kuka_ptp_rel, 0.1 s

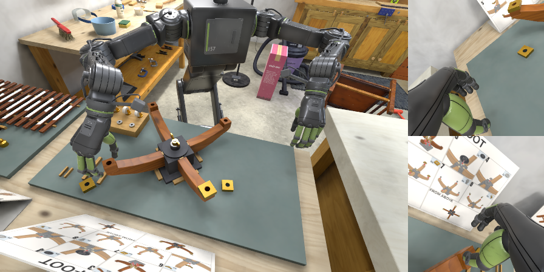R joints 66 63 -53 84 49 -82 54, 560 -488 941, -1 3 -100, 77 -64 -3, 48, tips 15 15 124, 24 78 125, 6 78 125, -10 40 66, -21 39 59. L joints 91 37 -89 90 74 -58 27, 584 104 943, 1 1 -100, -86 51 0, 59, tips 15 -10 124, 21 -83 125, 4 -84 125, -12 -84 122, -27 -83 111. Torso joints 368. Base. Camera 922 -345 1385, -65 24 -72, 28 96 7

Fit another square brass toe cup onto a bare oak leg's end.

R: PTP_REL {A1 -0.34, A2 1.59, A3 -0.60, A4 -0.57, A5 -0.66, A6 -0.39, A7 2.67}
L: PTP_REL {A1 -0.05, A2 0.00, A3 -0.02, A4 -0.02, A5 -0.03, A6 0.05, A7 -0.01}
L: GRIP(58.9)
